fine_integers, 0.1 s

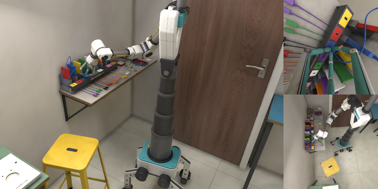R 630 -45 911, 48 -10 -87, 85 -19 49, 2, tips 0 -4 197, 8 6 199, -7 4 199. Base. Camera -278 1327 1737, 27 -81 -52, -94 -34 4
63002,-4535,91061,21139,16945,4474,209,0,-432,19712,822,584,19859,-654,449,19882,0,0,0

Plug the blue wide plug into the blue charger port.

63048,-4537,90596,21159,16957,4438,3576,0,1112,19104,-2865,-856,17958,3046,-969,17797,-6,12,-3
